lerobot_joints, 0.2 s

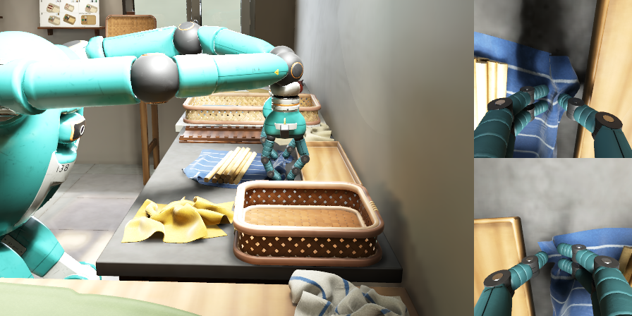R joints 122 41 -81 55 97 -89 -140, 665 -118 24, 1 0 -100, -100 1 -1, 12, tips 0 -15 145, 12 13 146, -12 14 147. L joints 132 35 -104 51 -63 80 39, 663 72 23, 1 0 -100, 100 -1 1, 11, tips 0 15 145, 12 -13 147, -12 -13 147. Torso joints 328. Base. Camera 609 -1269 391, -4 96 -27, 100 4 0
{"right_j1.pos": 121.8, "right_j2.pos": 41.4, "right_j3.pos": -81.4, "right_j4.pos": 54.8, "right_j5.pos": 97.1, "right_j6.pos": -89.1, "right_j7.pos": -139.7, "right_grip.pos": 9, "right_thumb_x.pos": 0.0, "right_thumb_y.pos": -15.0, "right_thumb_z.pos": 145.4, "right_index_x.pos": 11.5, "right_index_y.pos": 13.4, "right_index_z.pos": 146.2, "right_middle_x.pos": -11.5, "right_middle_y.pos": 13.7, "right_middle_z.pos": 146.6, "left_j1.pos": 131.9, "left_j2.pos": 34.9, "left_j3.pos": -103.9, "left_j4.pos": 50.7, "left_j5.pos": -63.4, "left_j6.pos": 79.6, "left_j7.pos": 38.6, "left_grip.pos": 9, "left_thumb_x.pos": 0.0, "left_thumb_y.pos": 15.0, "left_thumb_z.pos": 145.3, "left_index_x.pos": 11.5, "left_index_y.pos": -13.5, "left_index_z.pos": 146.7, "left_middle_x.pos": -11.5, "left_middle_y.pos": -13.5, "left_middle_z.pos": 146.6, "t1.pos": 328.3, "forward.pos": 0.0, "left.pos": 0.0, "turn_left.pos": 0.0}

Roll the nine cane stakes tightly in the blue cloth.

{"right_j1.pos": 122.0, "right_j2.pos": 41.6, "right_j3.pos": -81.3, "right_j4.pos": 55.2, "right_j5.pos": 97.2, "right_j6.pos": -89.2, "right_j7.pos": -139.4, "right_grip.pos": 12, "right_thumb_x.pos": 0.0, "right_thumb_y.pos": -16.8, "right_thumb_z.pos": 145.4, "right_index_x.pos": 11.5, "right_index_y.pos": 16.1, "right_index_z.pos": 146.2, "right_middle_x.pos": -11.5, "right_middle_y.pos": 15.5, "right_middle_z.pos": 146.5, "left_j1.pos": 132.0, "left_j2.pos": 34.9, "left_j3.pos": -103.8, "left_j4.pos": 50.7, "left_j5.pos": -63.4, "left_j6.pos": 79.8, "left_j7.pos": 38.6, "left_grip.pos": 13, "left_thumb_x.pos": 0.0, "left_thumb_y.pos": 17.1, "left_thumb_z.pos": 145.4, "left_index_x.pos": 11.5, "left_index_y.pos": -16.3, "left_index_z.pos": 146.7, "left_middle_x.pos": -11.5, "left_middle_y.pos": -15.5, "left_middle_z.pos": 146.8, "t1.pos": 328.3, "forward.pos": 0.0, "left.pos": 0.1, "turn_left.pos": 0.0}
